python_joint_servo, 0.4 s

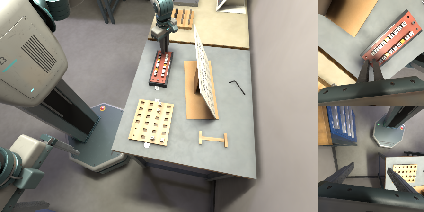R joints 101 57 -77 138 -69 101 -97, 393 -260 1074, 0 0 -100, 0 100 0, 128. L joints 66 83 -80 125 79 -80 -164, 417 466 850, 0 0 -100, -44 -90 0, 14. Torso joints 688. Base. Camera 677 -181 1540, -21 40 -89, 93 37 -5
right.servo_j([1.767, 1.003, -1.336, 2.407, -1.198, 1.755, -1.690])
right.gripper.move(0.128)
left.servo_j([1.149, 1.455, -1.398, 2.174, 1.387, -1.397, -2.861])
left.gripper.move(0.014)
torso.move(0.688)
base.move(0.000, 0.000, 0.000)

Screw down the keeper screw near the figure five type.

left.servo_j([1.189, 1.455, -1.442, 2.173, 1.391, -1.392, -2.827])
left.gripper.move(0.024)
